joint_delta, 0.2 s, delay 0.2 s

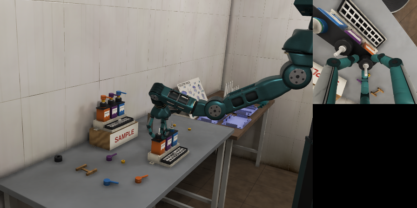R joints 13 53 54 -42 -106 -98, 599 -190 134, 0 0 -100, 30 96 0, 37, tips 0 -26 152, 23 13 152, -24 14 153. Torso joints 717. Base. Camera 609 1256 702, 1 -96 -28, -100 -3 6

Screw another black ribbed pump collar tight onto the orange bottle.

R500501498501500500509t500495500i504503500m496502499 B500500500
